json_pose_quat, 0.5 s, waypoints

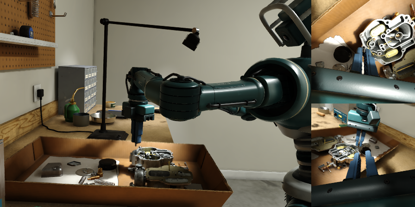R 409 217 178, 6 98 -21, 91 4 42, 12. L 408 395 104, 0 0 -100, -100 2 0, 6. Camera -231 1007 368, 67 -73 -16, -73 -68 6
{"right": {"position": [0.409, 0.217, 0.178], "rotation": [0.318, -0.435, -0.645, -0.541], "gripper": 0.012}, "left": {"position": [0.408, 0.395, 0.104], "rotation": [0.001, -0.701, 0.713, 0.001], "gripper": 0.006}}

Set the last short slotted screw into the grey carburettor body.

{"left": {"position": [0.407, 0.394, 0.099], "rotation": [0.002, -0.707, 0.707, 0.001], "gripper": 0.004}}
